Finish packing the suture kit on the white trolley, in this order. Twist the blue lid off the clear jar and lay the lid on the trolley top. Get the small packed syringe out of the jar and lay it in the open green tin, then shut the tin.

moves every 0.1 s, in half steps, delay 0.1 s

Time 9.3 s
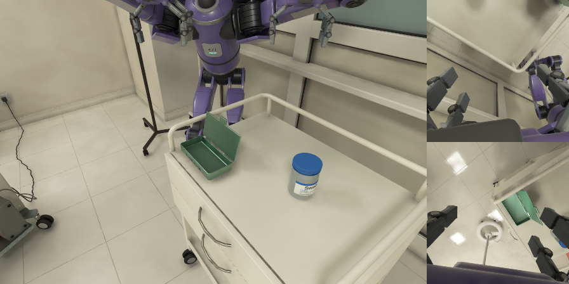C536 R464542438500600500598500480128e399500488 L561548440500600500402500520128e619520492

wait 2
Re502482510
Re506472517
Re506474515 L500500500500502500500
R506502503503504496500 L501502496500508500500
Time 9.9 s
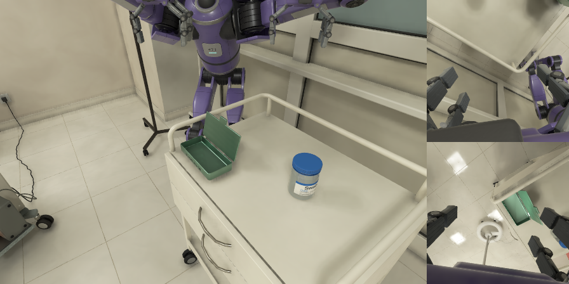C536 R464542437500600500598500480128e400497490 L561548440500600500402500520128e619520492

R514502504503508492500e499508494 L500504488500516500500
R525506508506512489500 L497510477500526500500
R537508512510516485500 L497512469500534500500
R544512515513522482500 L497514463500536500500
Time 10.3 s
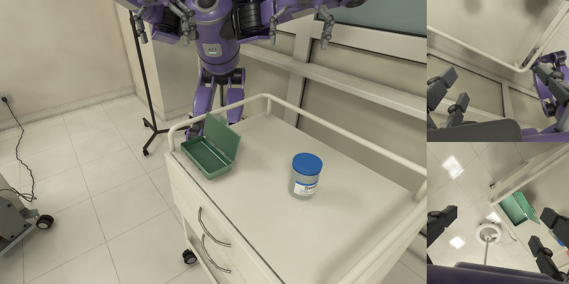C536 R467542439505600502597496474128e400497490 L561549438500600500405500532128e618519491

R551514514513526478500 L498516457500536500500
R552516514515528478500 L499518455500538500500
R554520514517528480500e501512490 L498518457498538500500
R557524513519526481500e501514490 L498516457498536500500
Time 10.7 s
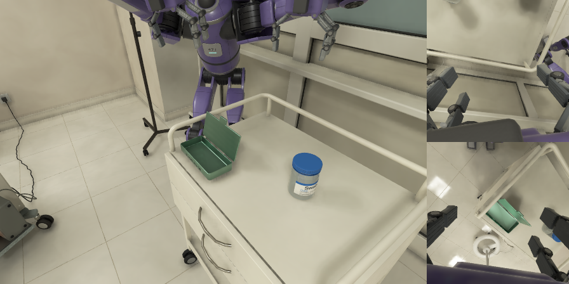C536 R478545442521597510589486456128e400500487 L560552429500600501418499557128e616519486

R559526513519526481500e502520486 L498516457498536500500
R561530513521528481500e505522483 L497518455498538500500
R567532514521526481500e507520483 L497518455500538500500
R573538515521524481500 L498516457500536500500
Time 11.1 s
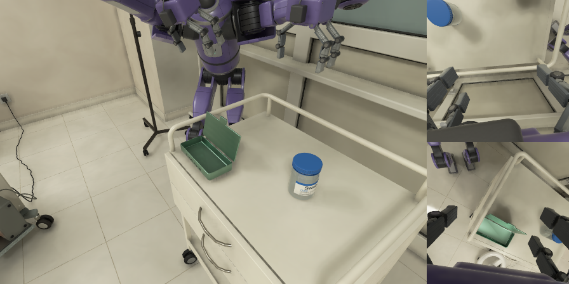C536 R490551445537591518575482436128e401504484 L560556420500600500438500578128e612520480

R577542516523524483500 L498516457498536500500
R579546514523526483500 L498518457498536500500
R584546507521526483500e520530473 L498518457498538500500
R585548497515526480500e527528472 L496516457498538500500
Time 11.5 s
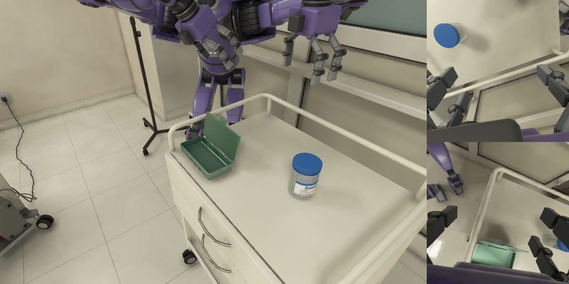C536 R507560448552582524559486421128e404510479 L559560410500600501462499592128e608520475

R588548483509528481500 L496516457500536500500
R584544468503532480500 L499518455500536500500e477500476
R579544457499534482500 L499518455498538500500
R574542451497534481500 L496516457498538500500
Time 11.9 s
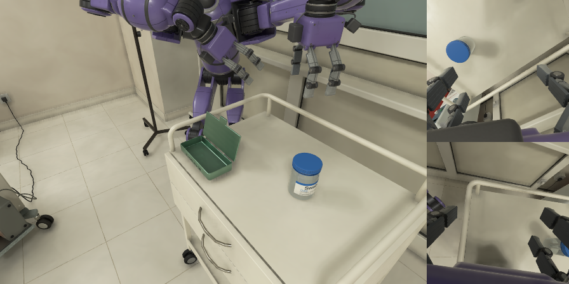C536 R526570444567572518539487409128e411516473 L559563400500600501489499599128e603521469

R569542446496534483500 L498516457498536500500
R563540443494536483500 L498518457498536500500
R557540442494536485500 L498518457498538500500
R551540441494536487500 L496516457498538500500
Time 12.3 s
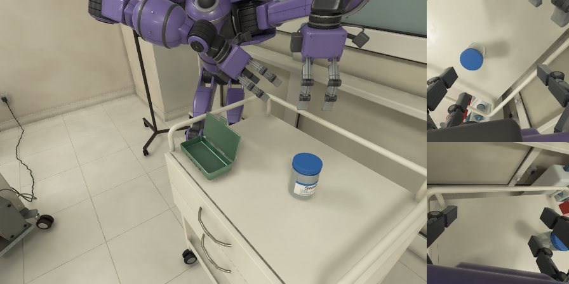C536 R541579433577563499513482402128e419520468 L558567391500600501518499598128e597523463

R546538438496538487500 L496516457498538500500
R539538441496538485500 L498518459500536500500
R531538440494536487500 L499518465500536500500e472502482
R523536439496536489500e601464503 L498520473498538500500
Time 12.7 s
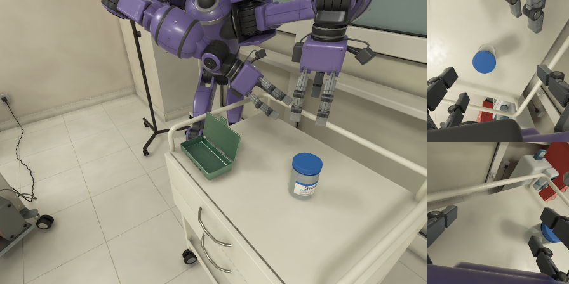C536 R552588421580555476484481403128e434515466 L558571382500600501545499589128e591525457

R519534440496538489500e596478505 L499520480498538500500
R513534439496538489500e592492504 L498522484498536500500
R507532440496536489500e579506502 L500522486498536500500
R500530443496536487500e553524496 L502522488500538500500
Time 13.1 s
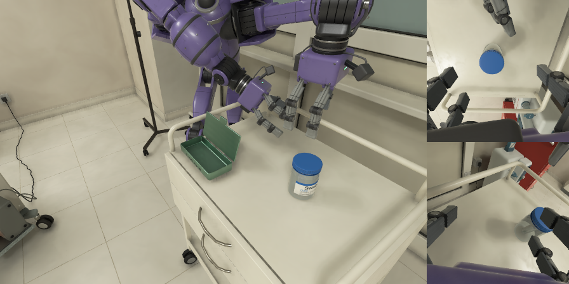C536 R556596408575547454457482411128e453511466 L557575377500600500569500573128e587526455

R494532446496538487500e534542489 L500522488500538500500
R489532450498538488500e520554485 L498522488498536500500
R487530452498536486500e518554487 L500524490498536500500
R483530455498534486500e522550489 L500524490500538500500
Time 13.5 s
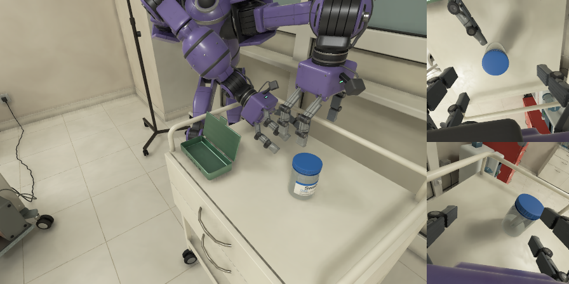C536 R555602397565539435434487426128e461519463 L557580374500600500586500550128e585529453

R482526459498534484500e517548493 L498520488500538500500
R481526465500530484500e513544494 L498522490500536500500
R484518469498524486500 L499516492500534500500
R489514482500516490500 L501512496500528500500
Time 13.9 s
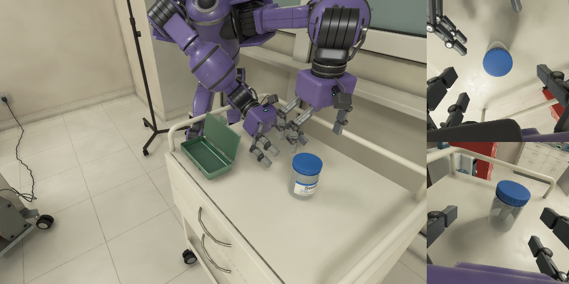C536 R552608388551532420417496445128e465530461 L557585372500600500597500524128e583531452

R493508491499510494500 L501506496500518500500
R497502493 L500502498500508500500
hold
hold
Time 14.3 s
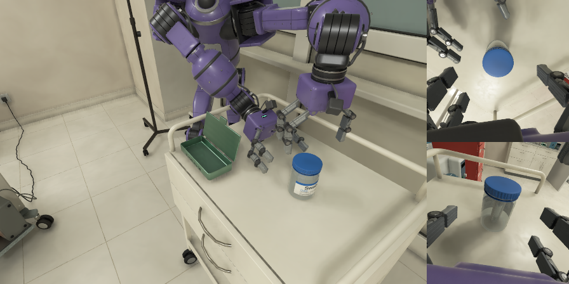C536 R550611385546529416412500452128e466534461 L557587371500600500600500509128e582532451

L500502500500500500472
R503504494502504500500 L500506500
R510508487504508501477 L502512500500500500460
R518514476504510503500 L504522499
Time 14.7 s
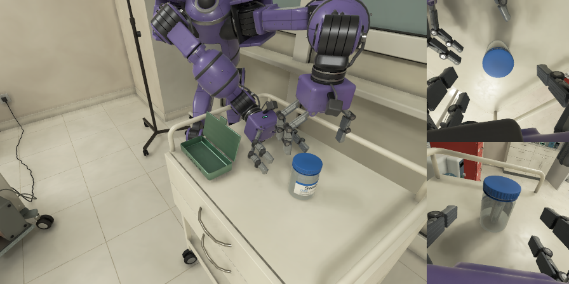C536 R550611384544530415411500454128e466535461 L557588371500600500600500509128e583533451

R523518465504510503464 L504532499
R522520459502508502500 L502534498
R520520459 L500532500
R518516464500502500500 L500530500
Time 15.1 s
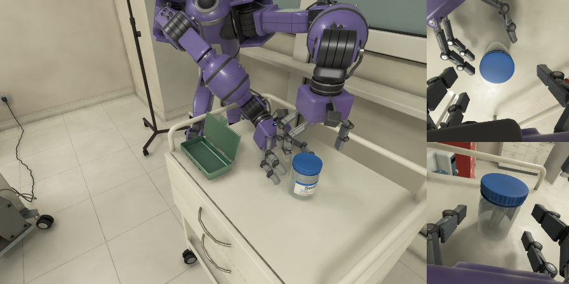C536 R555615376538532413408500460097e474540462 L558594371500600500600500509126e583535451

R512512472e508540503 L500526500
R507508483e498532500 L500520500
R502504488 L498512500
hold
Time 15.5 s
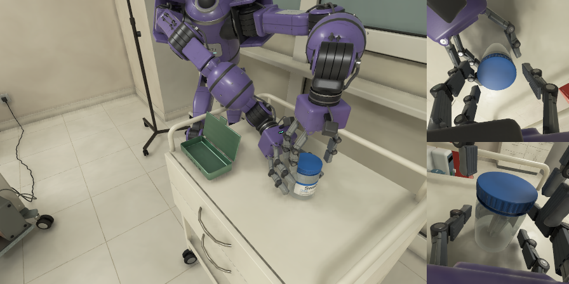C536 R557618371537532413408500460092e477549463 L558599371500600500600500509088e584538451

L500500500
hold
R500500500500500500460 L500500500500500500460
R500500500500500500460 L500500500500500500460
R500500500500500500460 L502500500500500500460
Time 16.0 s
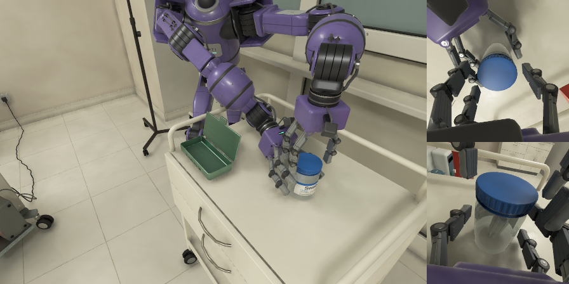C536 R557618370538532413408500460092e477549463 L558600371500600500600500509088e584538451

hold
R500500500500500500460 L500500500
R500500500500500500460 L500500500500500500460
R500500500500500500490 L500500500500500500490
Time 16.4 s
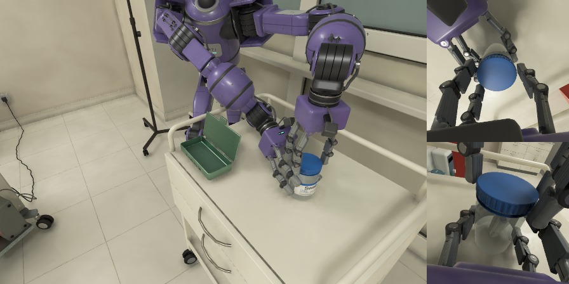C536 R558618370538532413408500460069e477549463 L558600371500600500600500509067e584538451

R500500500500500500490 L500500500500500500490
R500500500500500500490 L500500500500500500490
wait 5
L500500500500486500500
L500500500500470500500
